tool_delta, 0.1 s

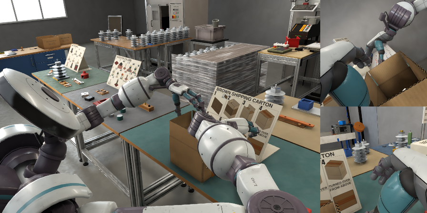R 303 565 944, 30 74 60, 95 -26 -16, 76, tips 21 10 153, 34 106 155, 9 107 154. L 115 539 1134, 34 85 -41, -52 53 67, 119, tips 22 25 146, 30 -140 147, 5 -141 149. Base. Camera 796, -2 41 91, 100 5 0

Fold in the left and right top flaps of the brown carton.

R499501501500500500501t500500500i500500500m500501501 L499500501500500500500t500500500i500500500m500500500 B500500500
